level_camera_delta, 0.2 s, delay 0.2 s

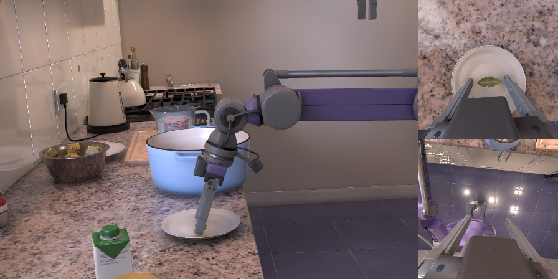R 391 11 1373, 0 100 0, -1 0 100, 80. L -41 420 1084, -32 95 0, -1 0 100, 73. Camera 439, -1 22 98, 100 5 0

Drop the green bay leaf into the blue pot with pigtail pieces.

R499500500 L500501500501500499494
